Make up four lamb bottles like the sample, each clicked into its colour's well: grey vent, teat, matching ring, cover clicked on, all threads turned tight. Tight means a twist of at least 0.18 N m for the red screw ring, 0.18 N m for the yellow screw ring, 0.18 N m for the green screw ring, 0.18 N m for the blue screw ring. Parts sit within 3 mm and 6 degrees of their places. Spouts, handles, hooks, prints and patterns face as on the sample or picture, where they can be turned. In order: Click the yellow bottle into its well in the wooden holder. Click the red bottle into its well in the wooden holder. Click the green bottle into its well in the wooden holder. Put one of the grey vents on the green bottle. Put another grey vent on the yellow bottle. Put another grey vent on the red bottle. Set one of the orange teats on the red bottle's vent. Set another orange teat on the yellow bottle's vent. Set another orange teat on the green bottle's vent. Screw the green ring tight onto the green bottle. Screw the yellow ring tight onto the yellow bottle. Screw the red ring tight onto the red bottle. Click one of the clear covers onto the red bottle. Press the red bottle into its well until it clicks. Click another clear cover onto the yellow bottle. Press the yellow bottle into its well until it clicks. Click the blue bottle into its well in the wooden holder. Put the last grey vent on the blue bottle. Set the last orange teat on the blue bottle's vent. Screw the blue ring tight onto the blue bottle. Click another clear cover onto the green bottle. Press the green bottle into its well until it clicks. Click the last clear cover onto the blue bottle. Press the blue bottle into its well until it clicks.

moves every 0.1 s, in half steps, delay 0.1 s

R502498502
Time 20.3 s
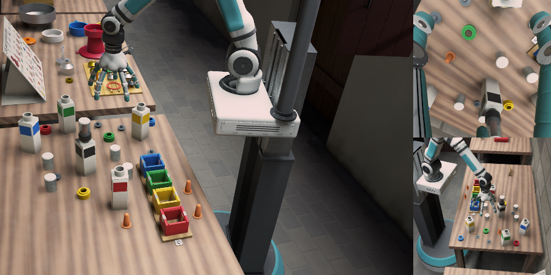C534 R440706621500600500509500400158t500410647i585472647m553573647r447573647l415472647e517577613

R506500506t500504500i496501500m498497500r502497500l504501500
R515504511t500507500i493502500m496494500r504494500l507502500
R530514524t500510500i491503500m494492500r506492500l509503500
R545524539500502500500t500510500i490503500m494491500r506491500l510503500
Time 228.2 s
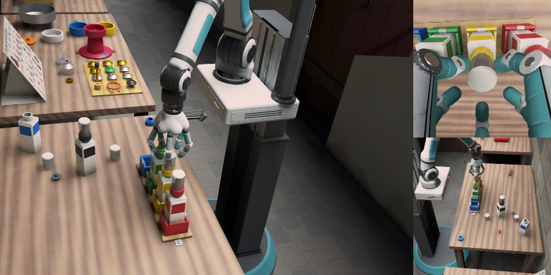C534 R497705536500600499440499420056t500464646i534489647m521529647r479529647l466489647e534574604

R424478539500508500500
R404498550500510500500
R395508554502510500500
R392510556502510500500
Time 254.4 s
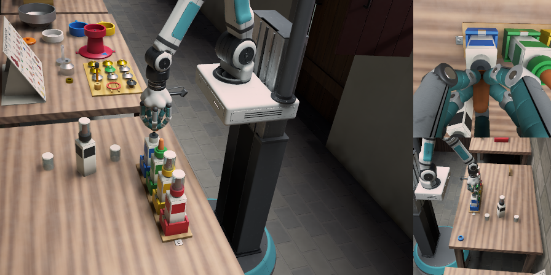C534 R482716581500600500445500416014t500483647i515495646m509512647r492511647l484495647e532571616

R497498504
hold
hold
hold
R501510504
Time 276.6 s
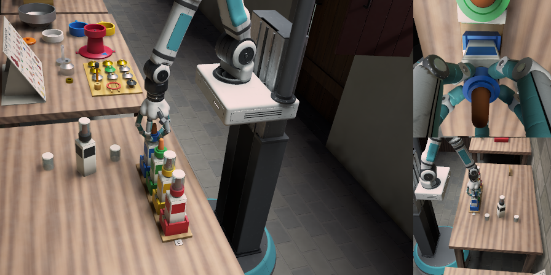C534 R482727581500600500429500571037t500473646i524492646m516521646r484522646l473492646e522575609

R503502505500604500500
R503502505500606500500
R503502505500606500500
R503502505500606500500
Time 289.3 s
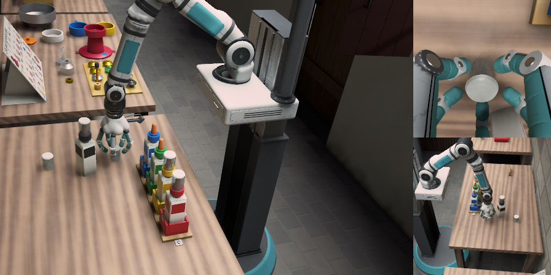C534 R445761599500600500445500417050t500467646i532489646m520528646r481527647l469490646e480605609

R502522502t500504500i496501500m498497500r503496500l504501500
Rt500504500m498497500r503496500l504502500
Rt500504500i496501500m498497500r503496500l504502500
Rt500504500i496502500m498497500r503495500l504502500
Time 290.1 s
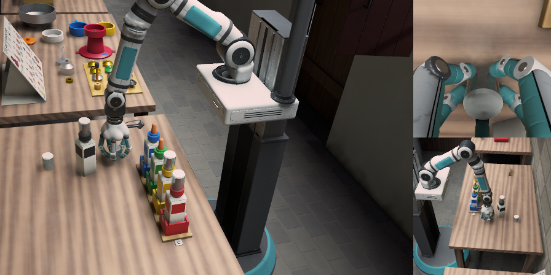C534 R445765599500600500445500417037t500473647i526492647m516522646r485521647l476492647e479606608

R500444502t500512495i486504493m492489494r510486493l514505492
R500420502t500518492i478507489m488483489r515480488l522508488
R502396502500502500500t500518491i477508487m486481488r515479486l524508487
R504382501l523507487
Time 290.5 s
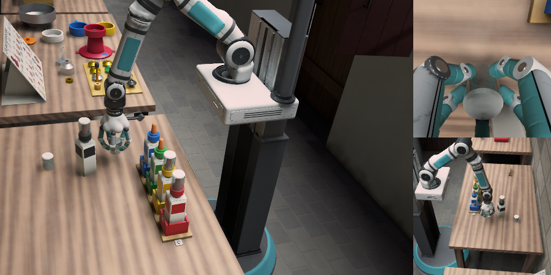C534 R445748599500600500444500417033t500475646i525491646m515520646r487519646l477493646e489594611

R511378494500502500500l522506488
R521380484
R538392468500502498500i478509488m487482488l522505488
R557408453
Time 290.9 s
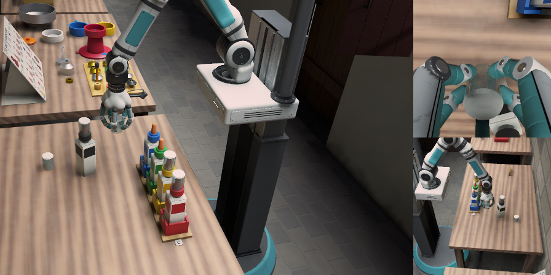C534 R448725596499600500444500417032t500475646i525492646m515520646r487519646l477493646e509579615

R572430438500502500500
R584448428498502500500
R589460423498502498500
R589466423
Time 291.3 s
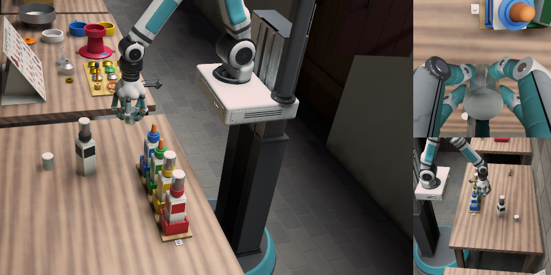C534 R467710579499600500442500419032t500475646i525492646m514521646r487519646l478493646e527573615

R589468425
R587470426498502498500
R577478437
R560490450498502500500
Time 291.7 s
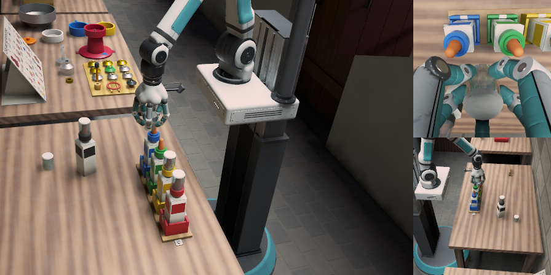C534 R484704565500600500441500419032t500475646i525492646m514521646r487519646l478493646e537571616

R536506470
R517518487
R505514497t500515493i481508490m490484490r513481488l519504490
Rt500512495i485507493m492487493r511484491l515503493
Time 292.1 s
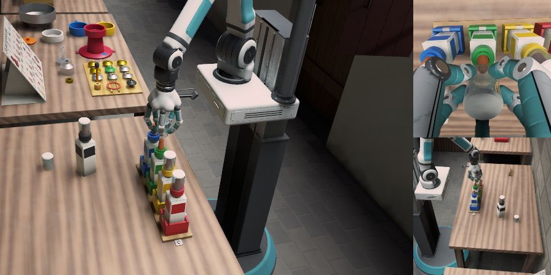C534 R490706559500600500441500420032t500475646i525492646m514521646r487519646l478493646e537571614

hold
Ri485507492r511484490
R500500502t500513494
R500510502
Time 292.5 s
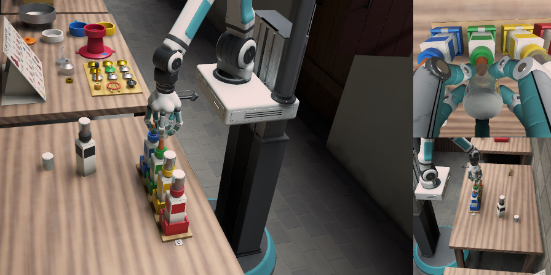C534 R490706559500600500441500419033t500475647i525492646m515520646r486519647l477492646e537571614

R497524504
R497542504
R497554504
R500548502
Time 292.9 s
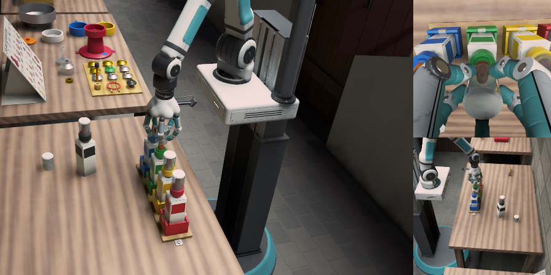C534 R490716559500600500441500419033t500475647i525492646m515520646r486519647l477492646e532573608

R502536502500500500500
R502530502
R500528502
R501530504t500513494i483505492m491487492l517506491
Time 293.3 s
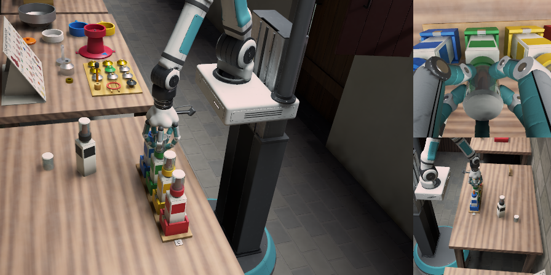C534 R490721559500600500441499419032t500475646i525492645m514520645r487519646l477493646e528575604

R503536505t500515493i481506491m489485491r513482489l519506490
Rt500517492i479507489m488483490r514481488l521507488
R501532504i478508489m488483490r514480487l522507488
hold
Rt500517492
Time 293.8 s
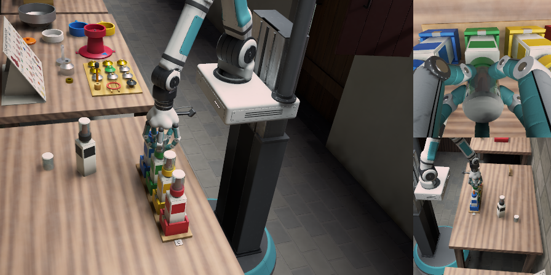C534 R490721559499600499441499419032t500475646i524492645m514520645r487518646l478493645e527575603

R502530502t500513494i483506493m491487493r511485491l517505492
R502518502t500504498i494502498m497495498r504494498l506502498
R502508502t500499500i500500501m500500501r500500501l501500500
R502506502i501500500m500501500r500501500l499500500
Rm500501500
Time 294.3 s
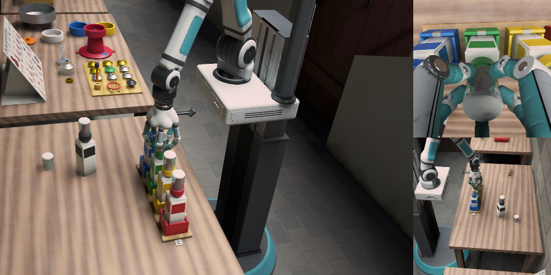C534 R490721559500600500441500419035t500473646i526491646m515521645r486520647l476492646e528575604

R502506502t500499500i501500499m501501499r500500499
R502506502t500497500i502499500m502502500r499502500l498499500
R502512502t500496500i503499500m503503500r498503500l497498500
R502518502i503499500m502502500
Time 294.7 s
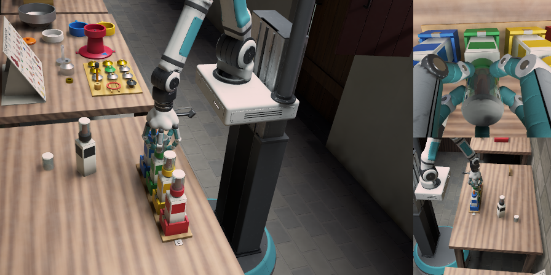C534 R490723559500600500441500419040t500471646i528490645m516523645r485522646l474492646e527576602

R502518502t500499500i501500500m501500500r499501500
R502516502t500499500i501500500m500500501r498503500l498499500
R502510502i500501501m501501501
Rr498502500
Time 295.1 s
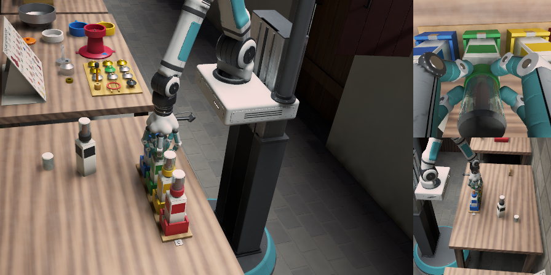C534 R490727559500600500441500419045t500469646i530490646m518524646r482525646l471491646e525577600

Rl499500500
Rr499501500
Rt500501501m500500501r501499501l500500501
R500502502t500504501i496501501m498497501r502497501l503501501
Rt500505500i496501500r503496500
R502502502t500506500i495501500m497496500r504495500l505501500
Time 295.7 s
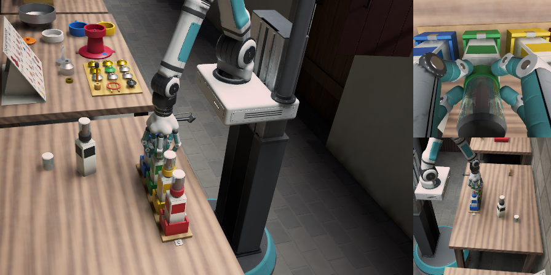C534 R490727559500600500441500419043t500470647i528491647m517524647r483524647l472491647e524577599

R502502502t500501500i499500500m497495500r501499500l501500500
R501504504t500507497i491503496m494492496r506492496l509503496
Rt500514493i482506491m489485491r511485491l518506491
R500500502t500519490i475508486m485480486r515479486l524508486
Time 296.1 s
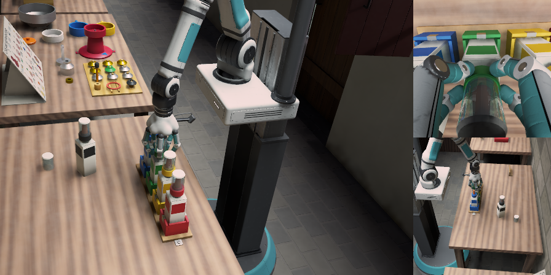C534 R490727559500600500441500419038t500472647i526492646m516522647r484522647l474492646e524577599

R500494502l523507487
R502488502i477507488
R501484504l523506488
hold
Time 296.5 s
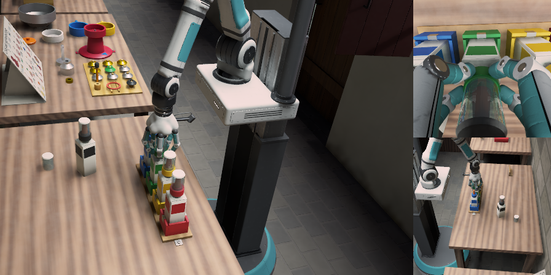C534 R490726559500600500441500419037t500473646i525492646m515521646r484522646l474492646e525577601

R502494502
hold
hold
R500506502
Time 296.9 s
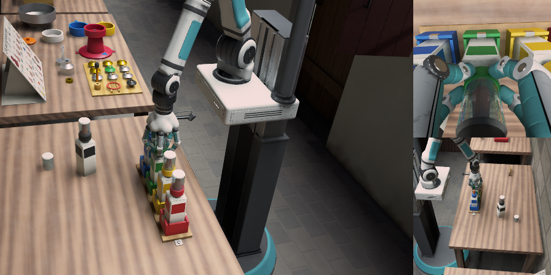C534 R490725559500600500441500419037t500473646i525492646m515521646r484522646l474492646e526576601

R500516502
R502522502
R502524502
R501528504
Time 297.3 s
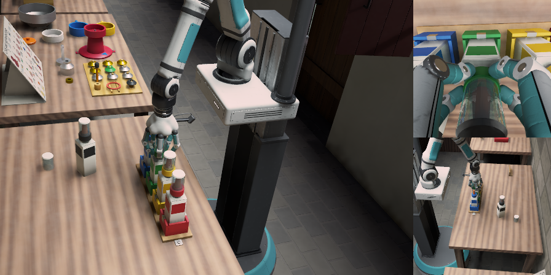C534 R490727558500600500441500419037t500473646i525492646m515521646r484522646l474492646e524578599

R501534504
hold
hold
hold
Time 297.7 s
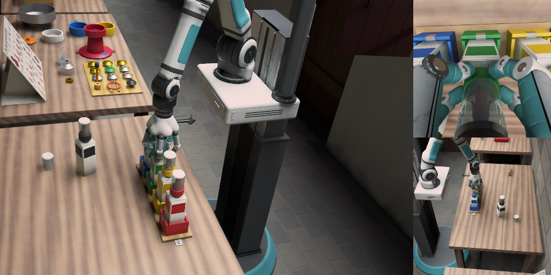C534 R490728558499600500441499420036t500472646i525491645m515520645r485521645l474492645e523578598

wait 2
R499516504500502498500t500514494i483506492m490486492r511485492l518506492
R499504504500504498500t500505498i494502498m496495498r504495498l506502498
R499504504t500499500i499500500m499500500r500499500l500499500
Ri500500499m499500500r499500500
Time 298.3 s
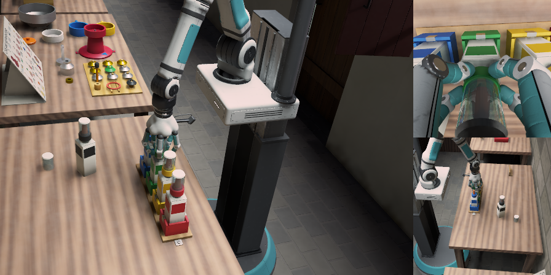C534 R490728558500600500439500421038t500471647i526490646m516521646r485522646l473491646e524578599

Ri500501500m500501500r499500500l499500500
R501506504t500500499i500501500r499501500
Rt500498500i502500500m501502500r498502500l498499500
Rt500493500i507498500m504507500r495507500l493498500
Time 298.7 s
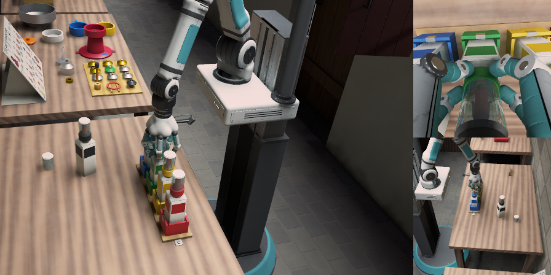C534 R490728558500600500439500421041t500470646i527491646m517522646r483523646l472491646e523578598

R501490504500498500500t500489500i512497500m507511500r494509500l489496500
R502470502500496500500t500492500i509497500m506509500l492497500
R500442502m504505500
R500416502
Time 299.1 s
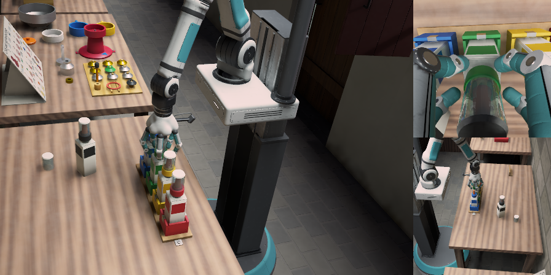C534 R490722559500600500441500420062t500460646i537488646m523532646r477531646l463488646e527575603

R499396504
R495388503t500501500
R476408508
R453438512500498500500
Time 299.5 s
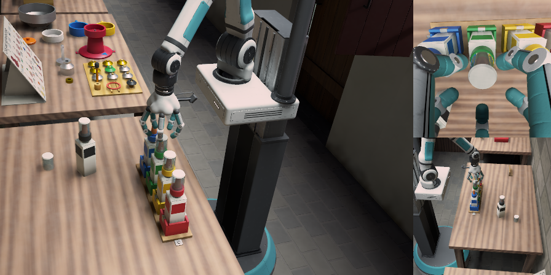C534 R489702559500600499441499420063t500460646i538487646m523532646r477532646l462488646e539570617

R420474514
R395502520502496500500
R382518523
R378520525500496500500
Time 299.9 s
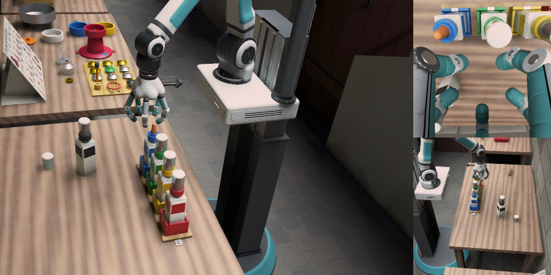C534 R470698562500600500443500418063t500461646i538487646m523532646r477532646l462488646e529572613

R378520525500496502500
R378520525500496502500
R378522525500496502500
R376522524500496502500
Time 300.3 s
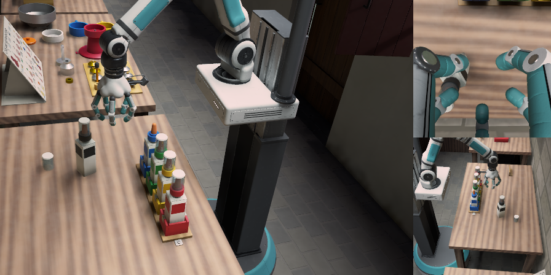C534 R440703568501600500445500416063t500461646i538487646m523532646r477532646l462487646e511580608

R376520524500496502500
R378520525500496502500
R378520525500496502500
R380522525502496502500
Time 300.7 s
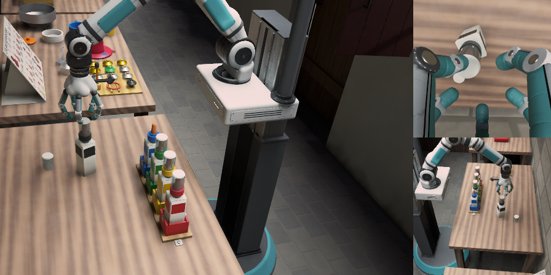C534 R416707572501600500447500415063t500461646i538487646m523532646r477532646l462487646e493592606

R384526524502496502500
R394536521500496502500
R424562515
R455588510500496502500
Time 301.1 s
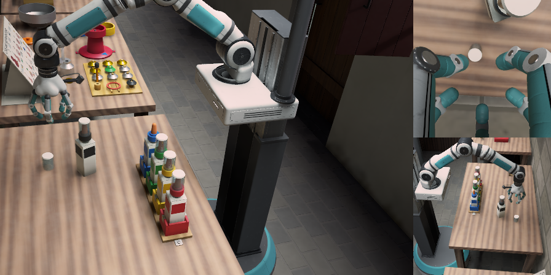C534 R390717577501600500450501413063t500461646i538487646m523532646r477532646l462487646e477610605

R483608503499496504500
R498618500499496504500
R504610501500496502500
R502594500
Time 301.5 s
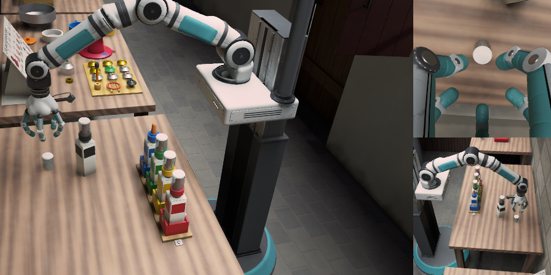C534 R387741577501600500453500412063t500461646i538487646m523532646r477532646l462487646e470624603

R502564500500498502500
R504538501
R502516502
hold
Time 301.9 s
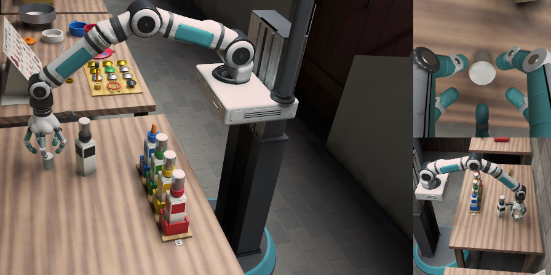C534 R388751577500600500454500411063t500461646i538487646m523532646r477532646l462487646e468630603

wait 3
R502498500
R502496500
hold
hold
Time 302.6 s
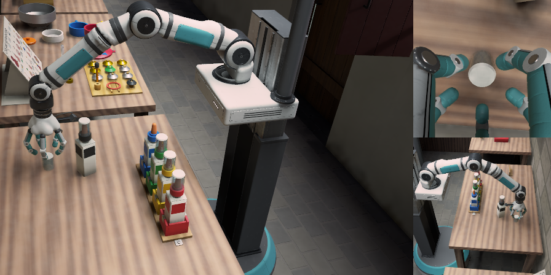C534 R387751577500600500454500411063t500461646i538487646m523532646r477532646l462487646e468630602

hold
R502506502t500503500i498501500m498498500r501498500l502501500
R502518502t500504500i496502500m498497500r502497500l503501500
R502530502t500504500
R502538500t500504500i496501500m498497500r502497500l503501500
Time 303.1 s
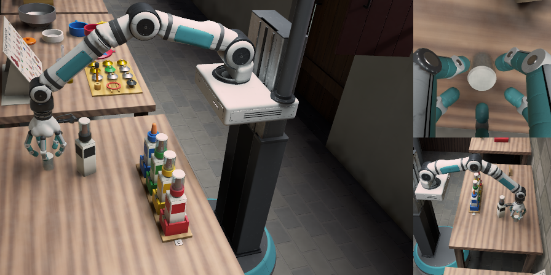C534 R387755577500600500454500411057t500464646i535489646m522530646r478530646l465488646e467633602

R502542500t500504500i496501500m498497500r502497500l503501500
R502542502t500504500i496501500m498497500r502497500l503501500
R502532502t500504500i496501500m498497500r502497500l503501500
R502520502t500504500i496501500m498497500r502497500l503501500
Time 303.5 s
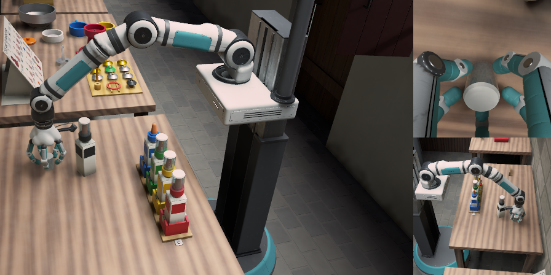C534 R388764577500600500454500411048t500469646i531490646m520527646r481527646l468489646e465640602

R502508502t500504500i496501500m498497500r502497500l503501500
Rt500504500i496501500m498497500r502497500l503501500
Rt500504500i496502500m498497500r502497500l503501500
Rt500504500i496502500m498497500r502497500l503501500
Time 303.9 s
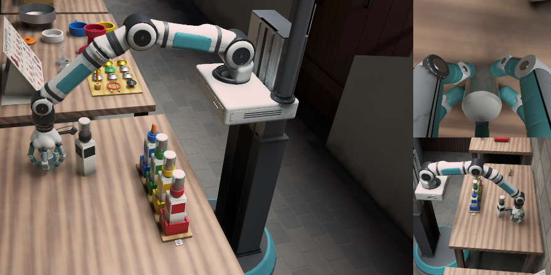C534 R388766577500600500454500411039t500475646i526491646m517523646r483523646l471491646e465641602

Rt500504500i496502500m498497500r502497500l503501500
Rt500499500i496501500m498497500r500501500l503501500
Rt500499500i496501500m500501500r500501500l503501501
Ri501500500l503501501
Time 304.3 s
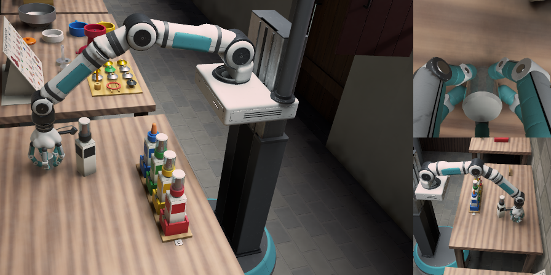C534 R388765577500600500454500411039t500474647i523492647m516523647r483523647l474491647e465641602

Rt500504499i496502498m497496498r503496498l503501499
Rt500511496i487504493m491488494r509488494l512504494
Rt500516492i478507488m486481489r514481489l520507488
Rt500511494i483505491m490486492r510486492l515505492
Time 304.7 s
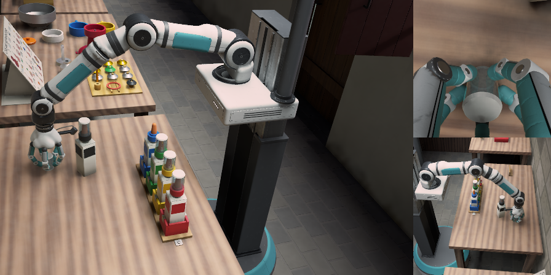C534 R388766577500600500454500411034t500477646i522493646m515521646r484522646l476492646e465641602

R500496500i485505492
R500484500t500510495
R504470503
R508446512500502500500l513505493
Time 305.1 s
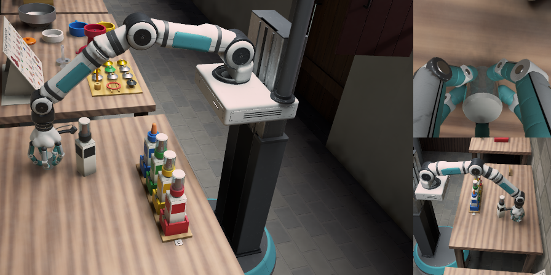C534 R388763577500600500454500411034t500477646i522493646m515521646r484522646l476492646e466638602

R518428524
R538430548498504500500t500511494i484506491m489486491r511485491l515506492
R558444574t500510495i485505492m490487492r510486492l513506493
R569452588500504498500
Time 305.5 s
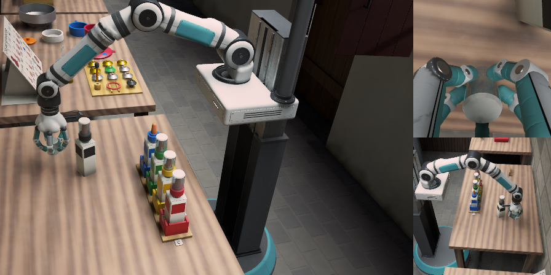C534 R397748589499600499451499413034t500477646i522493646m515521646r484522646l476492646e471620607

R577452589500504498500t500512494i483506491m488485491r511484491l516506492
R587450579500504500500t500514493i481507489m487483489r513482489l518507490
R596446562502504500500t500515492i479507487m486481487r514480487l520508488
R604442533502506498500
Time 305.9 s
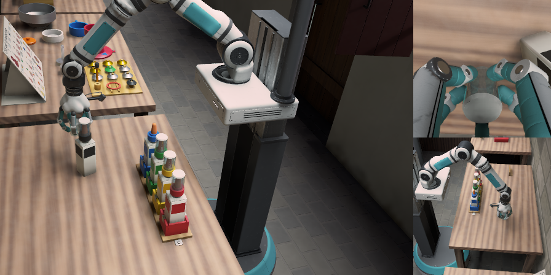C534 R414738604499600499449499414034t500478646i521493646m515521646r484522646l476492645e482600616

R608440508i479507488l520508489
R609442483500504498500
R608442465500504498500
R608442457500504498500
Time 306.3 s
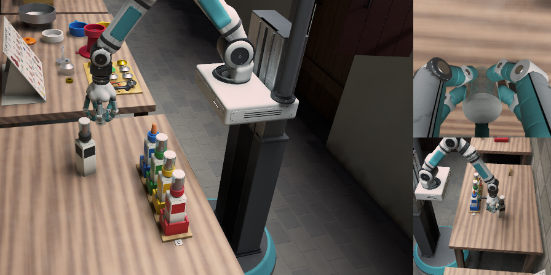C534 R438725601499600500446499416034t500478645i521493645m515521646r484521646l476492645e501584616

R606442454500504498500
R606444454500504498500
R606444454498504498500
R604444454498504498500
